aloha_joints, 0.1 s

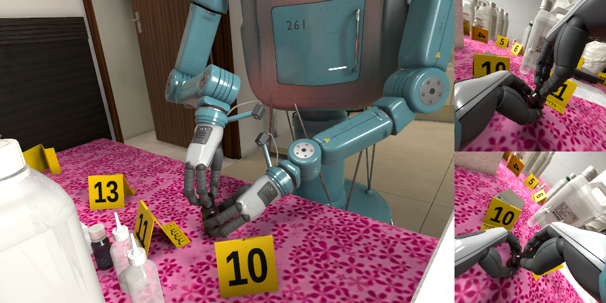R joints 24 27 -39 119 -7 -81 53, 492 -171 80, 0 -1 -100, 99 -14 0, 16, tips 15 32 123, 22 63 125, 3 63 125. L joints 31 -2 -58 66 -55 -15 138, 490 -167 29, 11 -86 -50, -99 -13 0, 27, tips 17 -26 124, 22 -68 125, 4 -68 125. Torso joints 82. Camera 948 65 363, -86 -36 -35, -35 93 -9
[0.546, -0.033, -1.019, 1.154, -0.960, -0.257, 2.417, 0.28, 0.017, -0.026, 0.124, 0.022, -0.068, 0.125, 0.004, -0.068, 0.125, 0.427, 0.475, -0.672, 2.081, -0.115, -1.407, 0.930, 0.17, 0.015, 0.032, 0.123, 0.022, 0.063, 0.125, 0.003, 0.063, 0.125, 0.082]

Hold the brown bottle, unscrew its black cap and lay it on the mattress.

[0.547, -0.032, -1.020, 1.154, -0.961, -0.254, 2.417, 0.12, 0.017, -0.053, 0.115, 0.021, -0.050, 0.119, 0.004, -0.058, 0.122, 0.509, 0.698, -0.724, 2.072, 0.262, -1.099, 0.584, 0.01, 0.015, 0.056, 0.114, 0.021, 0.046, 0.118, 0.004, 0.054, 0.121, 0.082]
